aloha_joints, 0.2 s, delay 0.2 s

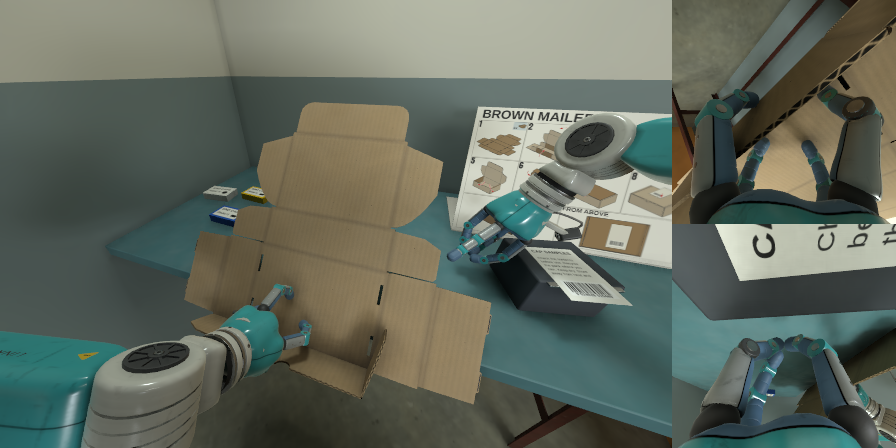R joints 60 26 -63 58 88 -66 -109, 537 -93 840, -4 41 -91, -80 54 27, 97, tips 0 -10 123, 10 0 123, 0 101 104, -10 0 123. L joints 8 38 -69 118 -31 -74 -5, 330 190 772, 77 2 -63, -4 100 -1, 73, tips 0 53 123, 43 0 123, 0 -33 122, -39 0 121. Torso joints 505. Base. Head 21 35. Camera 156 31 1117, 77 29 -57, 35 -94 0
[0.133, 0.669, -1.199, 2.061, -0.542, -1.291, -0.084, 0.58, 0.000, 0.053, 0.123, 0.043, 0.000, 0.123, 0.000, -0.033, 0.122, -0.039, 0.000, 0.121, 1.054, 0.455, -1.100, 1.012, 1.539, -1.156, -1.908, 0.77, 0.000, -0.010, 0.123, 0.010, 0.000, 0.123, 0.000, 0.101, 0.104, -0.010, 0.000, 0.123, 0.505, 0.000, 0.000, 0.000, 0.361, 0.603]

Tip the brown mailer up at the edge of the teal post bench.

[0.112, 0.653, -1.209, 1.988, -0.682, -1.233, -0.008, 0.61, 0.000, 0.053, 0.124, 0.039, 0.000, 0.123, 0.000, -0.037, 0.122, -0.045, 0.000, 0.123, 1.077, 0.385, -1.106, 0.966, 1.520, -1.150, -1.877, 0.77, 0.000, -0.010, 0.123, 0.011, 0.000, 0.123, 0.000, 0.100, 0.104, -0.010, 0.000, 0.123, 0.505, 0.000, 0.000, 0.000, 0.360, 0.604]
